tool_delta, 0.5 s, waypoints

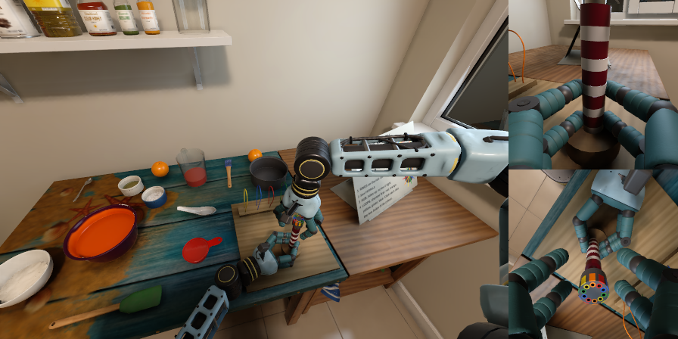R 112 443 297, -1 100 0, -81 0 59, 45, tips 19 -31 131, 19 30 131, -19 30 131, -19 -30 131. L 119 568 311, 85 1 52, 52 0 -85, 14, tips 17 16 130, 19 -14 130, -19 -15 130, -19 15 130. Base. Camera 1388, 0 64 76, 100 0 0

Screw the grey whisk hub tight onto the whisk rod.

R487483500501500359501i500501500m500500500r500501500 L497500500500499500487t500464477i500550443m500550445r500449445 B500500500
